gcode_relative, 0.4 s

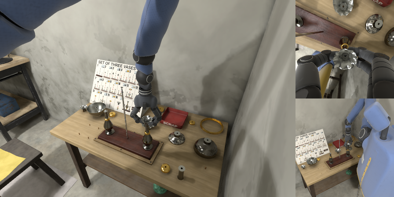R 155 -760 920, -2 0 -100, -70 -71 1, 17, tips 0 -22 158, 15 15 159, -15 19 160. Base. Camera -375 -378 1493, 67 -50 -54, -61 -79 -2

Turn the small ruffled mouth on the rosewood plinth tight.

G91 G1 X0.0 Y-1.9 Z-0.1 A-0.4 B0.0 C-42.0 S0.9
M100 (thumb) 0.0 2.0 -0.2
M100 (index) 0.0 -2.3 -0.7
M100 (middle) 0.0 -2.9 -1.3
